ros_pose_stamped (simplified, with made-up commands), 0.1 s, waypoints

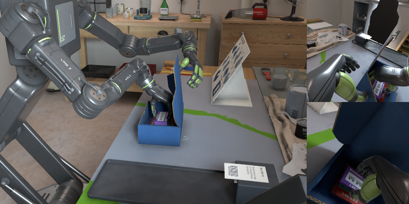R 459 26 776, 0 0 -100, 100 0 0, 43, tips 14 16 124, 21 74 125, 4 74 125, -13 74 121, -27 70 109. L 529 107 900, -44 -53 -72, -77 64 -1, 67, tips 15 -4 124, 21 -86 125, 4 -86 125, -13 -86 121, -27 -88 109. Base. Camera 567 -1153 1324, -12 92 -38, 99 13 0
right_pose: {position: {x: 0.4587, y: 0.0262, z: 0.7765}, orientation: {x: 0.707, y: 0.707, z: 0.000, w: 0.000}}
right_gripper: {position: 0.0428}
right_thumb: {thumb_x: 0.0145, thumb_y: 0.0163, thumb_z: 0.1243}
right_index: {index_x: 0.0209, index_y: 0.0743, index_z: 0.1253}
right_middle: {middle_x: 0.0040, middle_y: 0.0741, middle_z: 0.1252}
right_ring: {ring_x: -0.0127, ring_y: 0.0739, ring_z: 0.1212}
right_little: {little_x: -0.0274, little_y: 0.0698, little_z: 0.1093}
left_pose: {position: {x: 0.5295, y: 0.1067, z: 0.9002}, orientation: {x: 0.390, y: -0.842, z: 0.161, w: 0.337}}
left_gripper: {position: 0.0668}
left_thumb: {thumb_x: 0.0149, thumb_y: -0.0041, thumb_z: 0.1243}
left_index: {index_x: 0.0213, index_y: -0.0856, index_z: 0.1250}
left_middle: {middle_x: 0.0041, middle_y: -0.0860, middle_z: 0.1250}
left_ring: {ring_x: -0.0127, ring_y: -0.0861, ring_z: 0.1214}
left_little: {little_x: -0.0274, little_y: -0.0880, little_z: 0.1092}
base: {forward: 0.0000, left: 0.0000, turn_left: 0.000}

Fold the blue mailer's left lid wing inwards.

right_pose: {position: {x: 0.4574, y: 0.0248, z: 0.7700}, orientation: {x: 0.708, y: 0.706, z: -0.001, w: 0.000}}
right_gripper: {position: 0.0279}
right_thumb: {thumb_x: 0.0174, thumb_y: 0.0544, thumb_z: 0.1133}
right_index: {index_x: 0.0204, index_y: 0.0537, index_z: 0.1203}
right_middle: {middle_x: 0.0044, middle_y: 0.0625, middle_z: 0.1224}
right_ring: {ring_x: -0.0124, ring_y: 0.0700, ring_z: 0.1205}
right_little: {little_x: -0.0272, little_y: 0.0710, little_z: 0.1093}
left_pose: {position: {x: 0.5304, y: 0.1066, z: 0.8984}, orientation: {x: 0.392, y: -0.841, z: 0.161, w: 0.337}}
left_gripper: {position: 0.0620}
left_thumb: {thumb_x: 0.0193, thumb_y: -0.0091, thumb_z: 0.1243}
left_index: {index_x: 0.0213, index_y: -0.0864, index_z: 0.1250}
left_middle: {middle_x: 0.0041, middle_y: -0.0856, middle_z: 0.1249}
left_ring: {ring_x: -0.0127, ring_y: -0.0864, ring_z: 0.1212}
left_little: {little_x: -0.0274, little_y: -0.0878, little_z: 0.1092}
base: {forward: -0.0003, left: 0.0003, turn_left: -0.001}
